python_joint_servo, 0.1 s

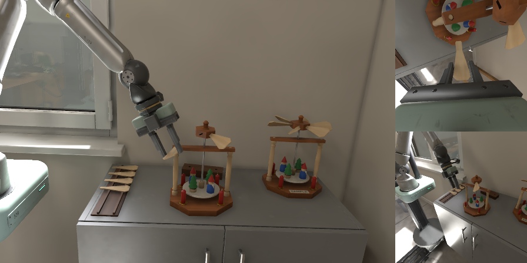R joints -79 27 -70 128 37 21 82, 498 103 195, 46 -9 -88, 88 -12 46, 35. Torso joints 525. Camera 521 -693 492, 5 96 -29, 100 -4 5
arm.servo_j([-1.372, 0.464, -1.220, 2.225, 0.648, 0.358, 1.434])
arm.gripper.move(0.035)
torso.move(0.525)

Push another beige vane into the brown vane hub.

arm.servo_j([-1.451, 0.661, -1.373, 2.122, 0.694, 0.471, 1.695])
arm.gripper.move(0.000)
